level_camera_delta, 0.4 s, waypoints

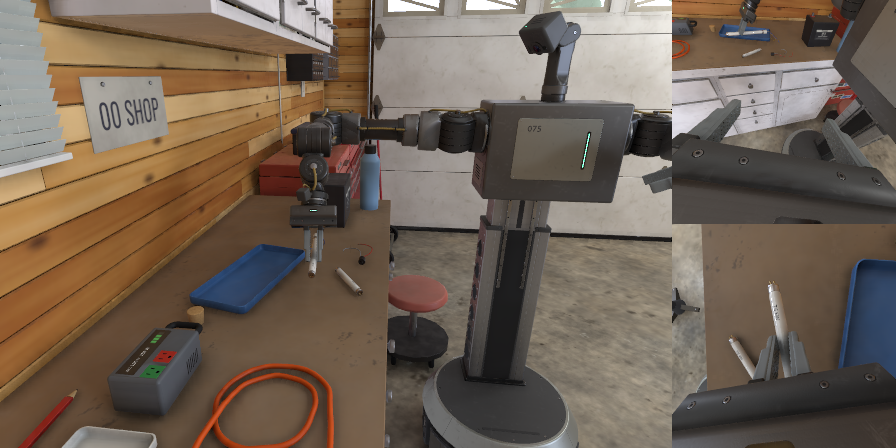R -54 404 891, 0 87 -50, -100 0 0, 15. L 650 208 821, -78 48 41, 50 8 86, 110. Camera 492, 0 34 94, 100 0 0

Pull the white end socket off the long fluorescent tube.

R546416494496480502494 L500500500
